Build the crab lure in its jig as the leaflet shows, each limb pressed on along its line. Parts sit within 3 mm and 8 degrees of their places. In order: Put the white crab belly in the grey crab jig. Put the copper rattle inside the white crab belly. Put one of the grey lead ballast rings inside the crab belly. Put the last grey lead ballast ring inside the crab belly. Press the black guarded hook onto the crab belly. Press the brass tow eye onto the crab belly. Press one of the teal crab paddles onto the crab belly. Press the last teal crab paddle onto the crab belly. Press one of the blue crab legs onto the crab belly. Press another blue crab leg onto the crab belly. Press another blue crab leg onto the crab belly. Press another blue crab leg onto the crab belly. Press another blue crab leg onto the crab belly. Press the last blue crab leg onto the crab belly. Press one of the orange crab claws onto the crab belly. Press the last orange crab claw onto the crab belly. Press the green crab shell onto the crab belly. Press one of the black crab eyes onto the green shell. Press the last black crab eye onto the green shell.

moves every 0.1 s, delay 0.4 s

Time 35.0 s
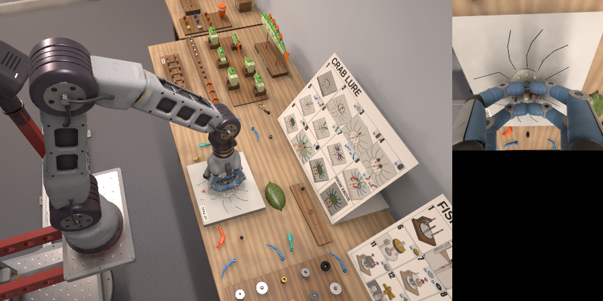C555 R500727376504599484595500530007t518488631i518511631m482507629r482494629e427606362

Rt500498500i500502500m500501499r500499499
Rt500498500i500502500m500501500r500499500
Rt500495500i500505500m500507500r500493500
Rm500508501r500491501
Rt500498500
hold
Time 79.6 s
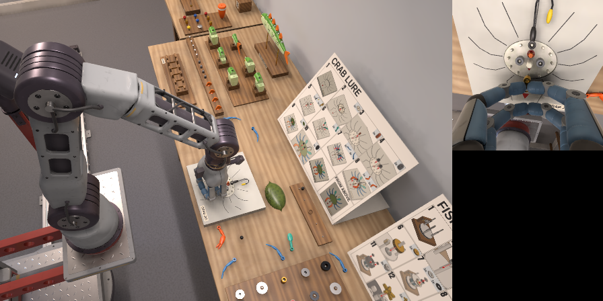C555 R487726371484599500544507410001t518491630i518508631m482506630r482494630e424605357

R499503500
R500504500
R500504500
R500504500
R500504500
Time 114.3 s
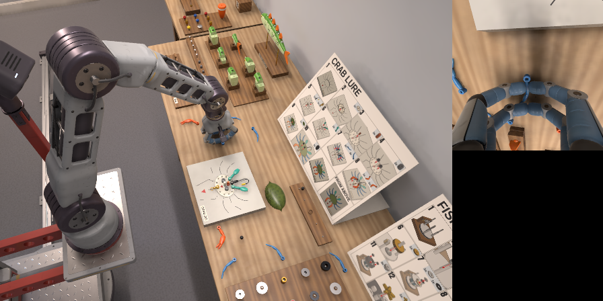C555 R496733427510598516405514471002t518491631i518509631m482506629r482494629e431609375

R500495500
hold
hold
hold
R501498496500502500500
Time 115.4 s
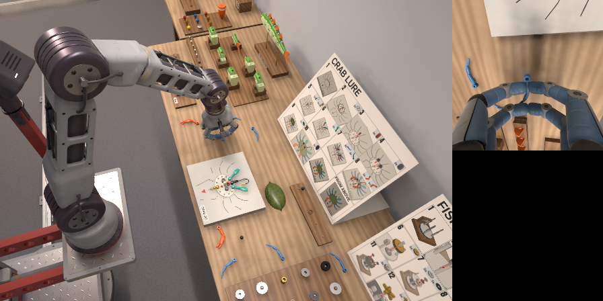C555 R496725425510598516405514473002t518492631i518509631m482506629r482494629e426607371

R507501453500515500500
R506505460499513500500
R505506469499510500500
R503505480499507500500
R502504487500504500500
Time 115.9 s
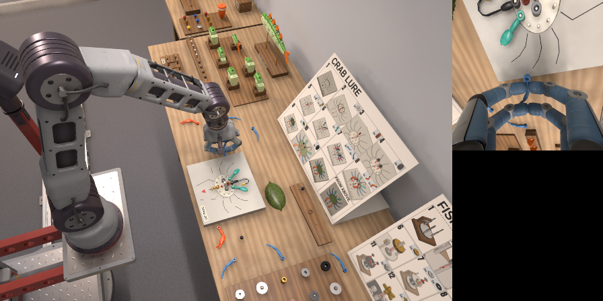C555 R499723404513598514401514496002t518492631i518509631m482506629r482494629e422605363

hold
R500501498
R500500500499500500500
R500500500
hold
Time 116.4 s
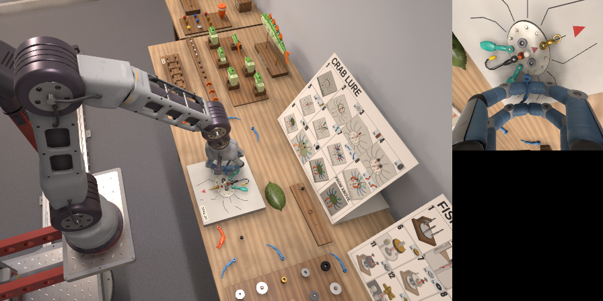C555 R501725392515598512401514509002t518492631i518509631m482506629r482494629e422604360

hold
R500500500501500500500
hold
R500501500502501500500
R500502501
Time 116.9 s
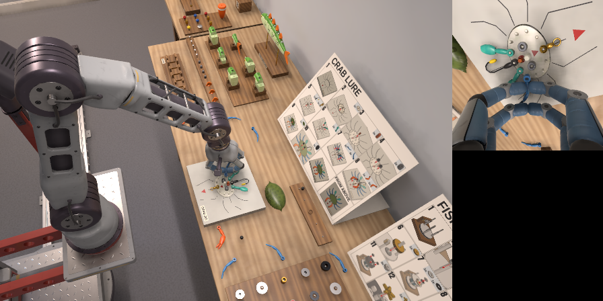C555 R501725392515598511401514509002t518492631i518509631m482506629r482494629e422604361

R500502500
R500503500
R500503500
R500504500t500503498i500493496
R500503500
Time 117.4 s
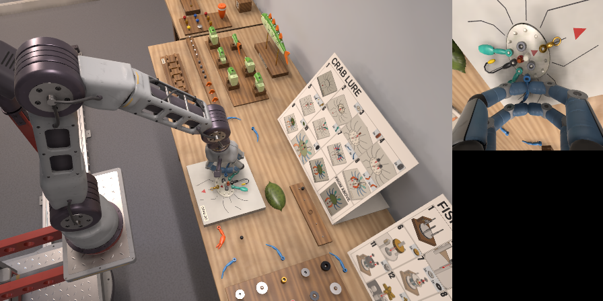C555 R501726392515598513401514511002t518492631i518509631m482506629r482494629e422604360

R500504500
R500504500
R500504500
R500504500
R500504500
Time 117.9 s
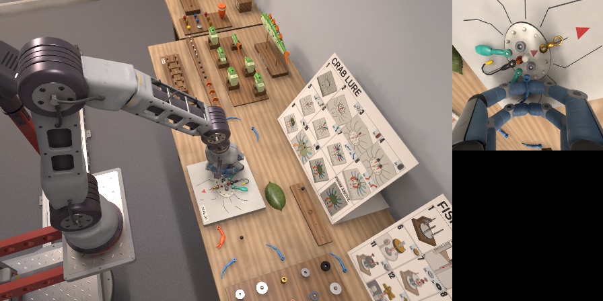C555 R501728392515598513401514510002t518491631i518509631m482506629r482494629e423605361

R500505500
R500500500
hold
hold
hold
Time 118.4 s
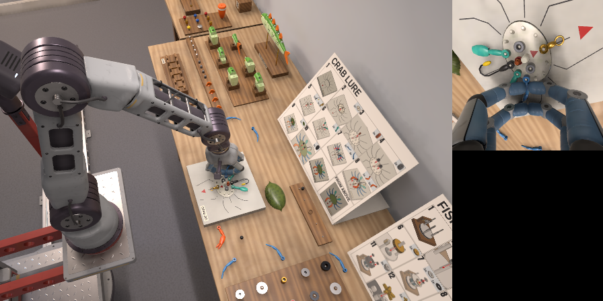C555 R501729392515598513402514511002t518491630i518508629m482506629r482494629e424605361

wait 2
R500499500t500502499i500497498m500498499r500502499
Rt500501500i500499500m500499500r500501500
R500498500t500499500i500501500m500501500r500499500
R500498500
R500494500t500498500i500501500m500501500r500499500
R500491500i500502500m500501500r500499500
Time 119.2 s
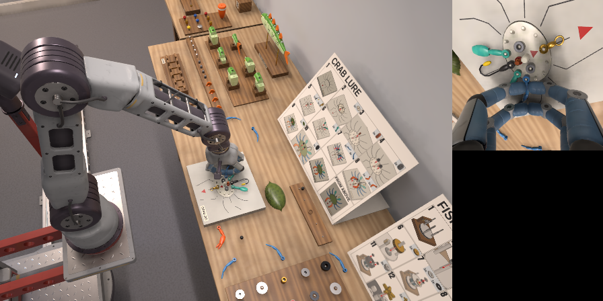C555 R501729392515598513401513510002t518491631i518509630m482506629r482494629e424605361

R500488500t500495500i500505500m500506500r500494500
R501489500t500499500i500501500m500503501r500497501
R501492497500505500500t500497500i500504500m500506501r500494501
R502495493500512501500t500497500i500504501m500505501r500495501
R503494486500522501500i500504500
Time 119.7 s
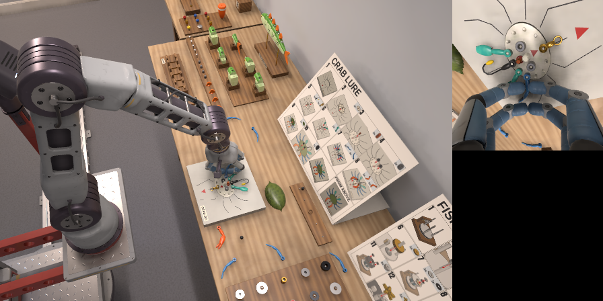C555 R501726392515598513401514510006t518489631i518510630m482508630r482492630e422604360

R506493479501532502500
R507492472502542502500
R507494467502548503500
R506495464502551503500
R506498462503553502500
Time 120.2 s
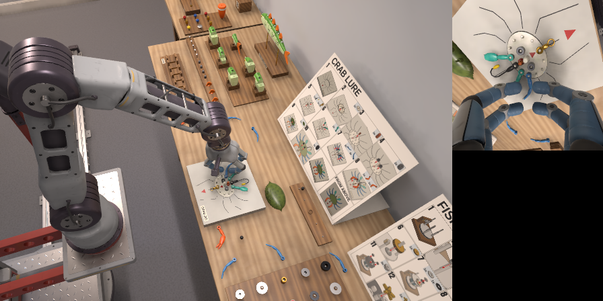C555 R502722388516598510406513531016t518484631i518516631m482516631r482484631e419604359

R505499461503553501500
R504500460503553500500
R502500461503553500500
R501500461504553499500
R499499461503553498500
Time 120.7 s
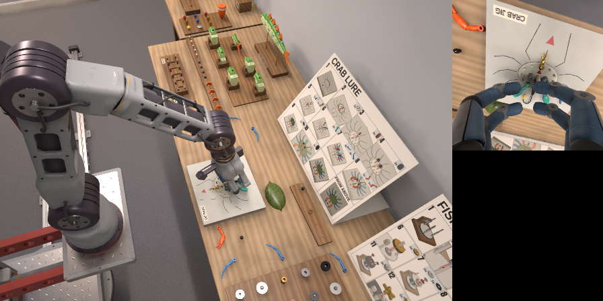C555 R506719371517599501461506592017t518483631i518516630m482516631r482484631e418603356

R498499460503553498500
R496500462502553498500
R495501462502553497500
R494500464501552496500
R494500465501552496500
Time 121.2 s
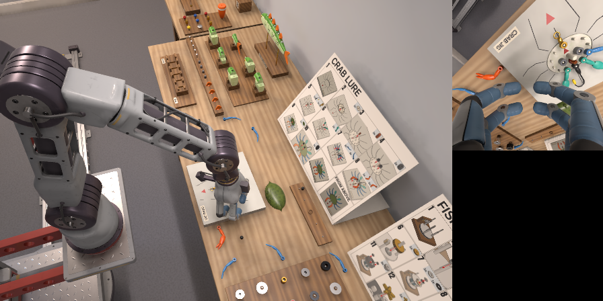C555 R506719350515599493549499587017t518483631i518516630m482516631r482484631e419603352

R494500467500553497500
R494502468499553497500
R494506470498551497500
R494510473498549497500
R495513477498543497500
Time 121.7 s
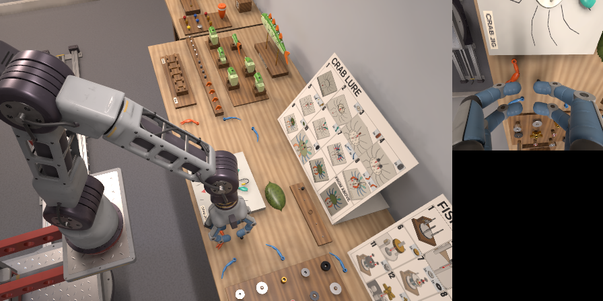C555 R504719332510598485599492515017t518483631i518516630m482516631r482484631e420604349

R497513482498535498500
R498512487498525499500
R499509492499517499500
R499504496499509499500
hold
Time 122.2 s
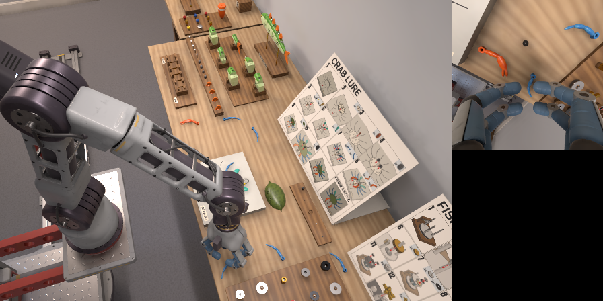C555 R500723318499598479578487438017t518483631i518516630m482516631r482484631e427606346

hold
hold
R500501500
R500504500
R499506500500501501500
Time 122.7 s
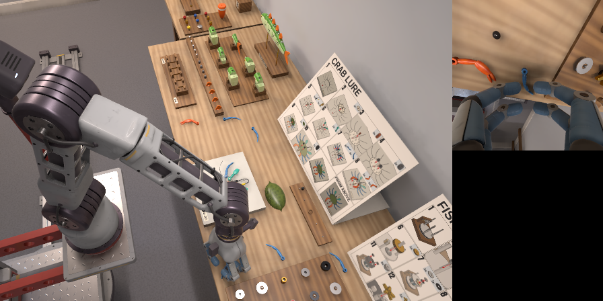C555 R500726315496598478563485423017t518483631i518516630m482516631r482484631e430606345

R499506501
R499506501500502501500
R500506500
R500507500
R500506500
R500506500
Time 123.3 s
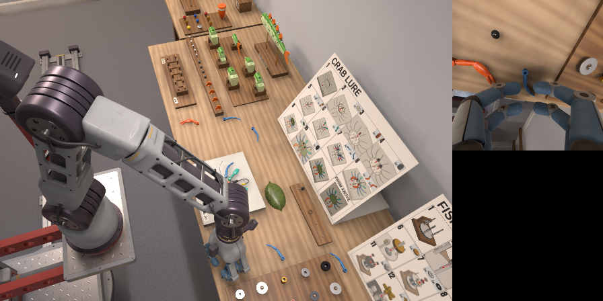C555 R500728315495597478562486423017t518483631i518516630m482516631r482484631e431607345

R500505500
R500505500
R500505500
R500505500
R500500500
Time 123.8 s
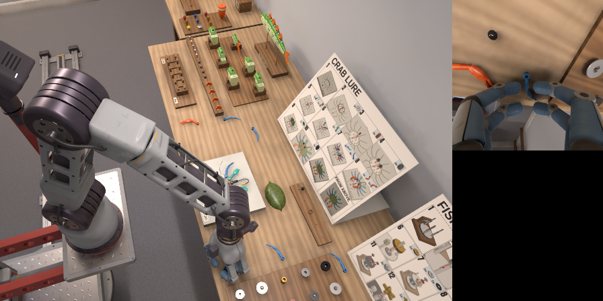C555 R500732315494597478561486422017t518483631i518516630m482516631r482484631e434608344

hold
hold
hold
hold
hold
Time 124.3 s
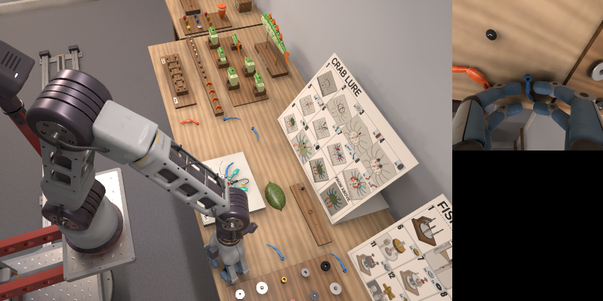C555 R500733315494597478561486422017t518484630i518516630m482516631r482484631e434608344

Rt500502500i500499500m500498499r500502499
Rt500505500i500496500m500495500r500505500
Rt500506500i500495500m500495500r500505500
Ri500495500m500495500r500505500
Rt500503500i500495500m500495500r500505500
Rt500503500i500495500m500495500r500505500
Rt500503500i500495500m500495500r500505500
Rt500499499i500499499m500499499r500501499
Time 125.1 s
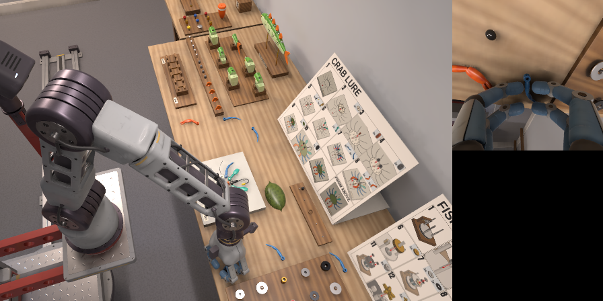C555 R500733315494597478561486422008t518489631i518513631m482512631r482488631e434608344

Rt500501498i500496497m500497497r500503497
Rt500503497i500495496m500495496r500505496
Rt500503498
R500496500t500504498
R500491500m500496498r500504498
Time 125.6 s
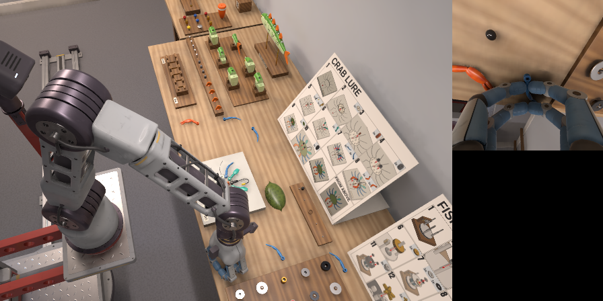C555 R500733315494597478561486422003t518490631i518509631m482507631r482493631e434608344

R500485500
R500483500
R500487500
R500494500
hold
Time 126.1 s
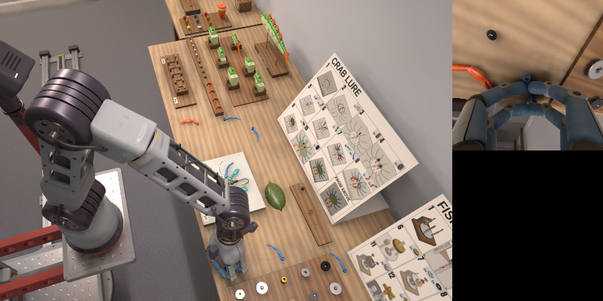C555 R500731315494597478561486422002t518491630i518509630m482506629r482494629e432607345

hold
hold
R501498504500496500500
R502496510500490500500
R503493519500480500500
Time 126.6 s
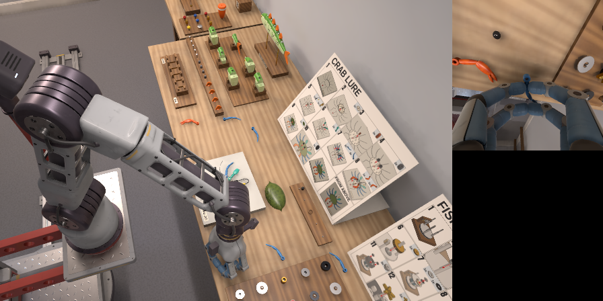C555 R500726315494597478561486422002t518491630i518509630m482506629r482494629e430607345

R505492528500471500500
R508492539500461500500
R510493547501454500500
R512496552501449500500
R512499554501448500500
R512502555500448500500
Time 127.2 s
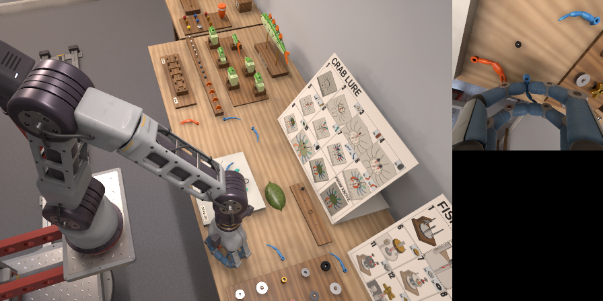C555 R501723324501597477582486445002t518491630i518509630m482506629r482494629e425605349

R511503553501451499500
R509505545501459499500
R507506536501467500500
R505506525501478500500
R503504516501486500500
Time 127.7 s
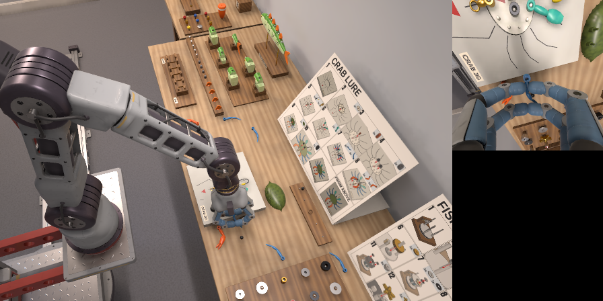C555 R508722350518597486595487528002t518491630i518509630m482506629r482494629e421604354

R501503507
hold
hold
R500500500500500500500
hold
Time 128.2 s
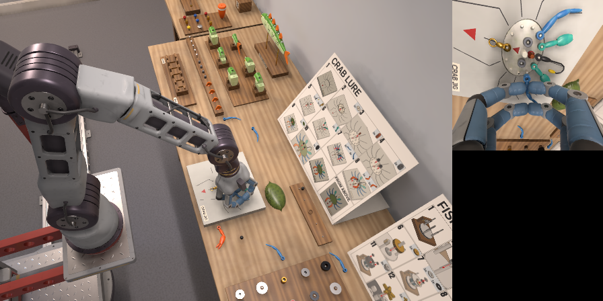C555 R510725365522597496574486566002t518491630i518509630m482506629r482494629e423604356

R500500501500498500500
R501500501500496500500
R501501500499496499500
R501503500
R500503500
R500504500
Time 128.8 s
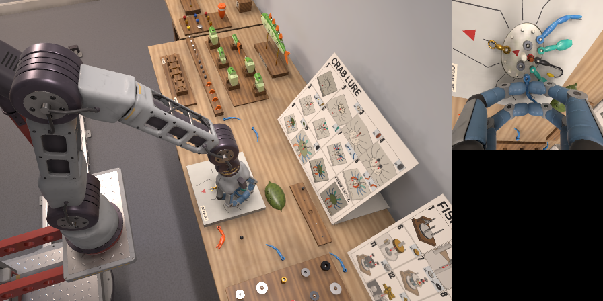C555 R511725366522597496572486568002t518491630i518509630m482506629r482494629e423604356

R500503500
R500504500
R499503500500501500500
R499504500
R499504500
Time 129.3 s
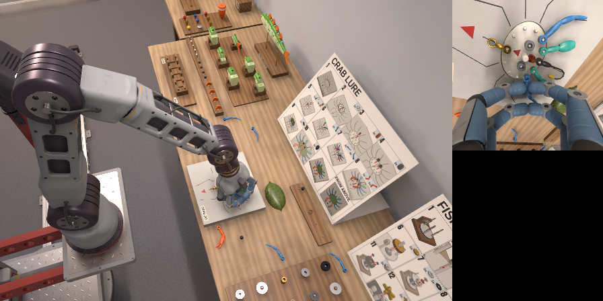C555 R511727365523597496571486569002t518491630i518509630m482506629r482494629e424605356

R500505500
R500505500
R500504500
R500500500
Rt500502500i500494498
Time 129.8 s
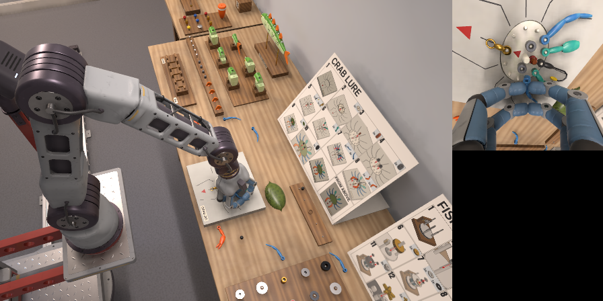C555 R511728365523597496571486569002t518491630i518509630m482506629r482494629e425605357

hold
hold
hold
hold
R500500500t500502499i500496498m500497499r500503499
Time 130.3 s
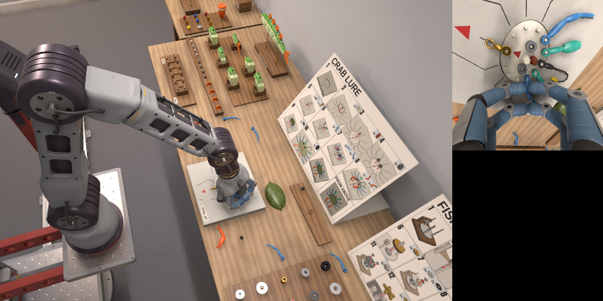C555 R511728365523597496571486569002t518491630i518508630m482506629r482494629e425605357

Rt500501500i500499500m500499500r500501500
R500499500501501501500t500499500i500501500m500501500r500499500
R500498500
R500498500501500501500t500499500i500501500
Rt500498500i500501500m500501500r500499500
Rt500496500i500504500m500505500r500495500
Rt500496500i500505500m500506500r500494500
Rt500505500i500495500m500496501r500504501
